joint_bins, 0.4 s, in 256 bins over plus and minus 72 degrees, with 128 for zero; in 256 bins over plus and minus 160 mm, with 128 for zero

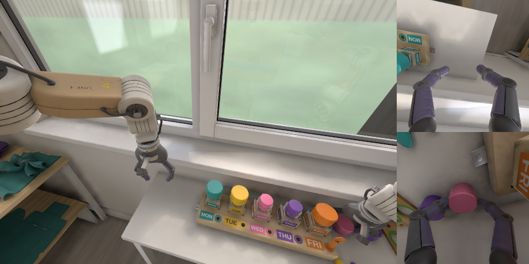R joints 89 64 -123 95 -49 -18 65, 380 -499 34, 20 -16 -97, 60 80 -1, 54, tips 0 -35 146, 0 36 146. L joints 107 12 -114 83 -71 18 71, 435 156 183, 0 0 -100, 0 100 0, 54, tips 0 35 146, 0 -35 147. Torso joints 516. Base. Camera 107 2 638, 79 4 -61, 5 -100 0

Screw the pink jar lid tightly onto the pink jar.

134 134 130 138 120 126 131 79 128 128 128 128 127 128 128 128 128 128 128 128 128 108 128 128 128 128 128 128 128 128 128 128
